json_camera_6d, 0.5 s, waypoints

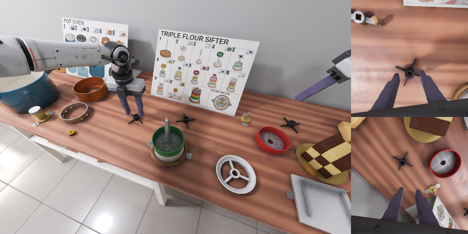R 465 -78 504, -15 42 90, -90 33 -30, 32. L -181 -20 620, 0 67 74, 98 14 -13, 52. Base. Camera 1287, 0 -67 -74
{"right": {"position": [0.465, -0.078, 0.504], "rotation": [0.419, 0.846, -0.330, -0.896, 0.327, -0.299], "gripper": 0.032}, "left": {"position": [-0.181, -0.020, 0.620], "rotation": [0.194, -0.726, 0.660, 0.981, 0.143, -0.131], "gripper": 0.052}, "base": [0.000, 0.000, 0.000]}

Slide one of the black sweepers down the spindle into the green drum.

{"right": {"position": [0.465, -0.078, 0.504], "rotation": [0.419, 0.846, -0.329, -0.896, 0.327, -0.300], "gripper": 0.032}, "left": {"position": [-0.181, -0.007, 0.634], "rotation": [0.194, -0.727, 0.658, 0.981, 0.143, -0.131], "gripper": 0.052}, "base": [0.000, 0.000, 0.000]}
